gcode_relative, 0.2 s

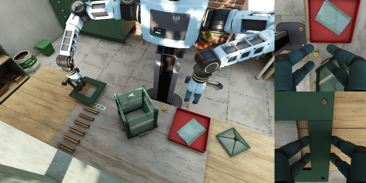R 414 -495 48, 0 -1 -100, -3 -100 1, 32, tips 19 -24 130, 19 24 130, -19 24 130, -19 -24 131. L 408 195 231, 0 -1 -100, 100 -3 0, 22, tips 18 19 131, 19 -19 131, -19 -19 131, -19 19 131. Camera 846 125 810, -54 -25 -80, -35 93 -5

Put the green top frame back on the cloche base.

T1 G91 G1 X0.5 Y10.0 Z16.4 A0.0 B0.0 C-1.5 S16.7
T2 G91 G1 X0.0 Y0.0 Z0.0 A0.0 B0.0 C0.0 S22.6
